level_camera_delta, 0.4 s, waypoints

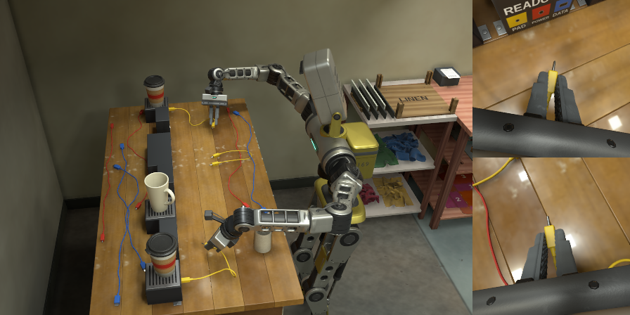R -97 1256 1864, -6 82 -57, -100 0 10, 11. L -85 1253 1144, -52 81 26, 46 1 89, 10. Base. Camera 2411, 0 61 79, 100 0 0

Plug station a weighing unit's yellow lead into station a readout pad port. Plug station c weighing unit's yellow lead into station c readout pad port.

R448493514499558501489 L469497495500444500490
